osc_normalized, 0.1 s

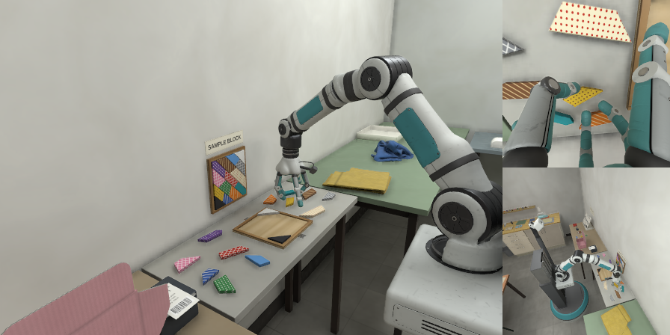R 623 -224 41, 0 1 -100, 87 49 1, 43, tips 0 -29 147, 110 -36 132, 17 24 147, -17 24 147, -110 -36 132. Base. Camera 48 778 542, 57 -76 -32, -81 -59 -4

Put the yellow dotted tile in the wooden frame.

[0.014, -0.011, -0.033, 0.000, 0.000, -0.014, 0.45, 0.000, 0.000, 0.000, 0.000, 0.000, 0.000, 0.000, 0.000, 0.000, 0.000, 0.000, 0.000, 0.000, 0.000, 0.000, 0.000, 0.000, 0.000]
